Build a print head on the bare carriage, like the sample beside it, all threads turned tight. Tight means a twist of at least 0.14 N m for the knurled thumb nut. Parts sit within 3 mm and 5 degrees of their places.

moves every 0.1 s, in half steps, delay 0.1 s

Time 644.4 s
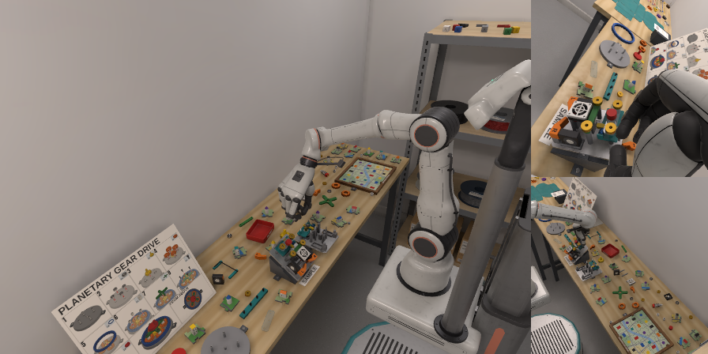C532 R514702492499600500433500426001t524551655i526583657m508562605r486557594l470555585e601602449

B489566500
B489566500
B490563500
B491561500
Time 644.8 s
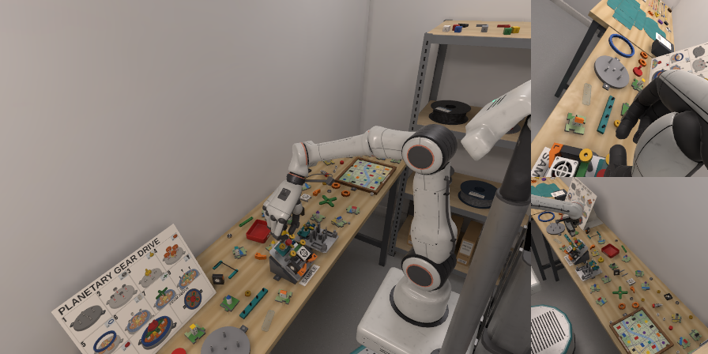C532 R501702466499600501432500426001t524551655i526583657m508562605r486557594l470555585e587602423

B492555500
B492549500
B493542500
B495534500
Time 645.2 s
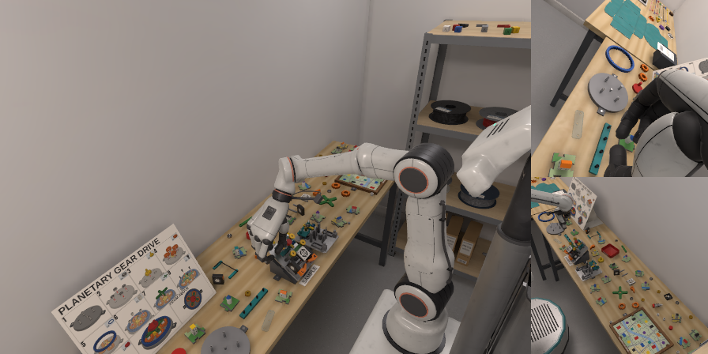C532 R489702445500600501433500426001t524551655i526583657m508562605r486557594l470555585e576602404

B496524500
B498514500
B499506500
hold
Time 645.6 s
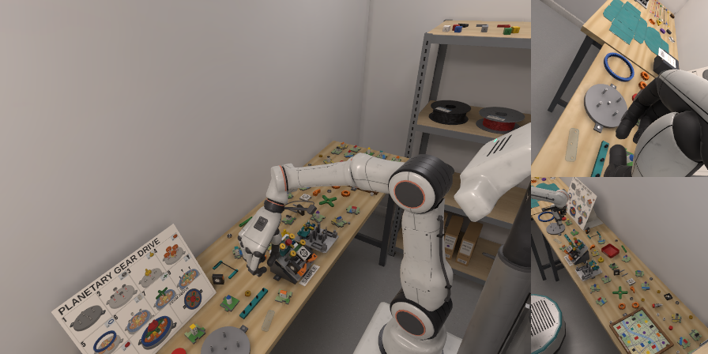C532 R485702437500600501433500426001t524551655i526583657m508562605r486557594l470555585e572602397

hold
hold
R502500501500502500500i499500499
R500504500500514500500t500494500i499505499
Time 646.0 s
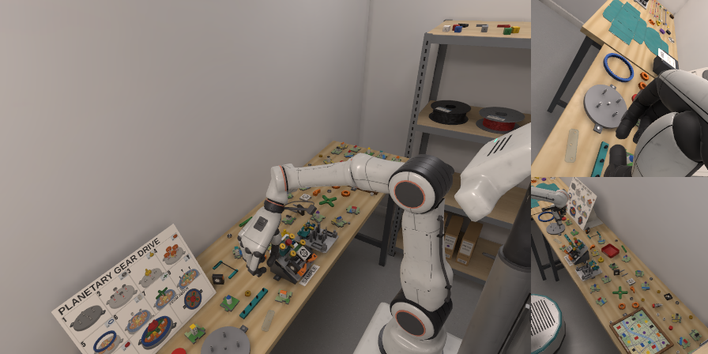C532 R485702437499600501432500426001t524551655i526583657m508562605r486557594l470555585e573602397

R500508500500528500500t500489500i498510499
R498512499500544500500
R498518499502556501500
R501522498502562501500
